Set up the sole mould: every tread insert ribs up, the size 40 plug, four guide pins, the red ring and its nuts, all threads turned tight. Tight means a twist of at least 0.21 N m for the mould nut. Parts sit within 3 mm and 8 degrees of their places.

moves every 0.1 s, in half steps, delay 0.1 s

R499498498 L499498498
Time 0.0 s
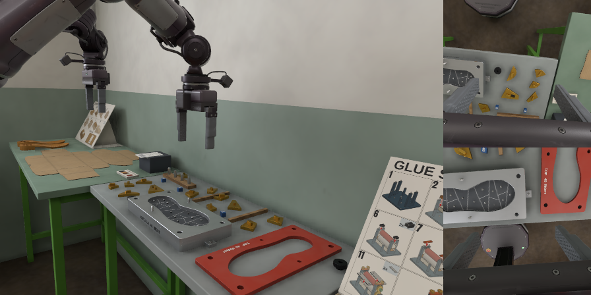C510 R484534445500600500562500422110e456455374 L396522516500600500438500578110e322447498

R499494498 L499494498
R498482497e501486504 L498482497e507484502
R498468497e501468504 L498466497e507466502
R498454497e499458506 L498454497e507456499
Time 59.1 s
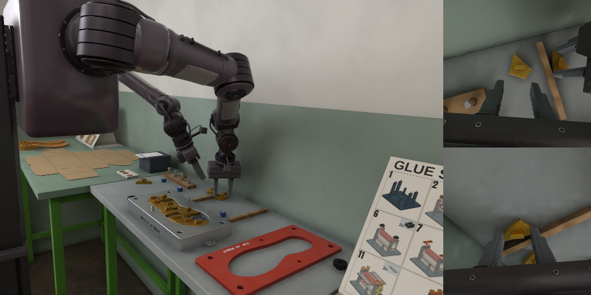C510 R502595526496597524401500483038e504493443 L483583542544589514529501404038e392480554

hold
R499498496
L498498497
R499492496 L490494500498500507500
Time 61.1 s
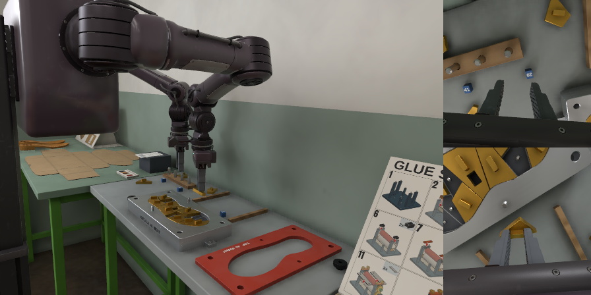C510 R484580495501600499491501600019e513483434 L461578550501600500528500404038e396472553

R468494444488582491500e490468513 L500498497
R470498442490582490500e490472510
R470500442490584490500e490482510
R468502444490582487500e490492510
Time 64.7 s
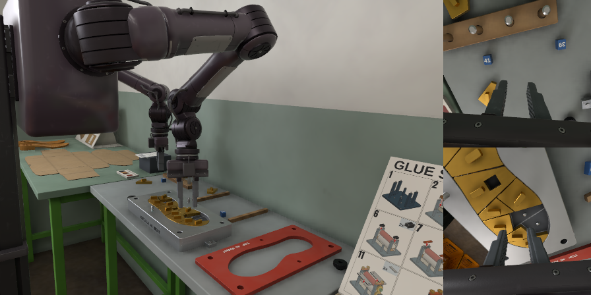C510 R480582462504598481597500524028e513470432 L438581557501600500533499406028e376475554

R606486450514494504500e547482382 L412506524501494502500e421518481
R606488450514494504500e541504371 L425504518500494500500
R606492450512494503500e531530366 L449504513
R602494452512494503500e518540368 L471504508501498502500
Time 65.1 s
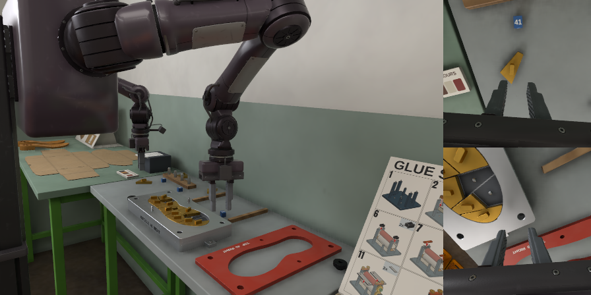C510 R504579451502600491596501528031e524466405 L420583563500600500537499407028e356480550

R592494455510494503500e506536391 L485502504
R575496463508494501500e496522421
R551496475
R529496485503498500500
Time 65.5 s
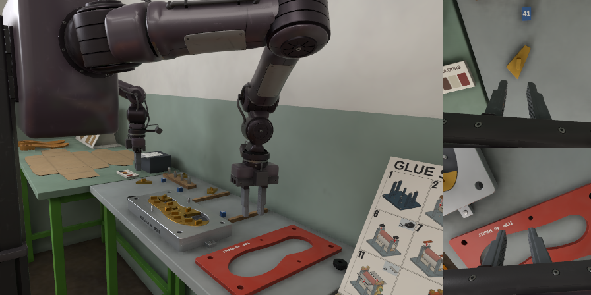C510 R522579442500600498595500532031e525473380 L417584564500600500538500407028e353480549

R513496494
R503498498502500499500
R499498498
hold
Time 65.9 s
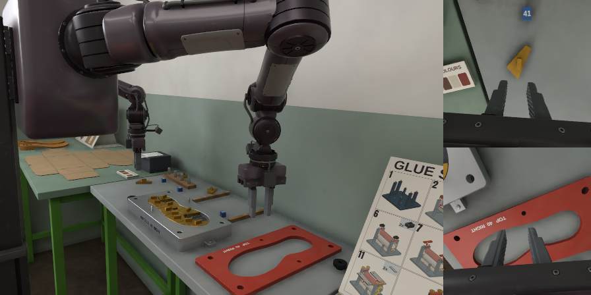C510 R525578441500600500594500533031e525473376 L417583564500600500538500407028e353481548

hold
hold
L508510501
L519522505
L522530505
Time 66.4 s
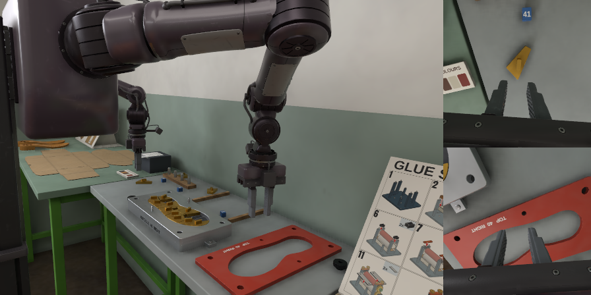C510 R525578441500600500594500533031e525473376 L418584564500600500538500407028e354481549

L519534505499500498500
L512534503
L504530499
L500522497
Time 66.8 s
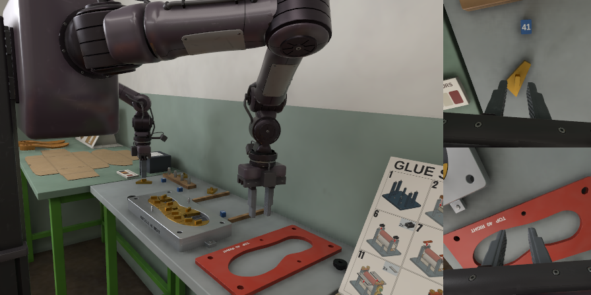C510 R525578441500600500594500533031e525473376 L422592566500600499538499407028e361482551

L499514498502500499472
L499508498
hold
hold
